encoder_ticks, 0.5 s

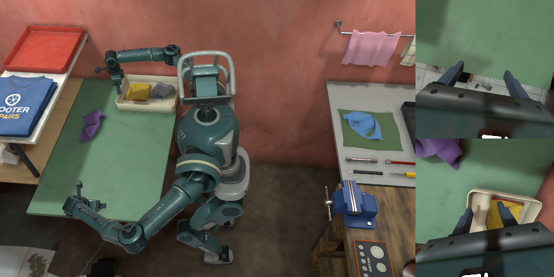R joints 90 55 -90 68 88 -87 -10, 552 -433 932, 6 -2 -100, 38 -92 4, 55. L joints 88 55 -98 85 115 -67 -67, 510 247 891, 1 -46 -89, -100 -1 0, 90. Torso joints 364. Base. Camera -60 918 2274, 6 -61 -79, -100 -8 -1
3074,2678,1024,2818,3052,1058,1931,55,3046,2679,931,3016,3359,1284,1282,90,364,0,0,2048

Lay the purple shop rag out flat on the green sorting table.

3102,2664,1014,2845,3057,1076,1759,49,3048,2678,927,3016,3361,1286,1280,90,364,0,0,2048
